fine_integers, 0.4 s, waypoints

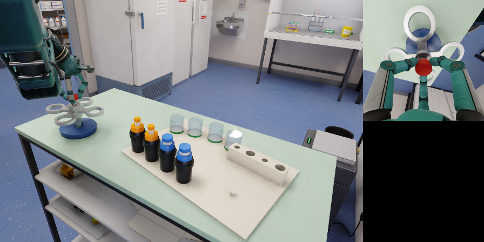R 456 375 144, 0 1 -100, -97 24 0, 29, tips 0 -23 151, 20 12 151, -19 11 151. Base. Camera -122 -372 528, 78 39 -48, 46 -89 3
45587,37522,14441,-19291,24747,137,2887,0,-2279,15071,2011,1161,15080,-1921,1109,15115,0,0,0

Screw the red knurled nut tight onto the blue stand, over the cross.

45700,37546,14325,-9103,30028,52,1637,0,-2397,15074,2016,1164,15183,-2023,1110,15116,-17,0,-5
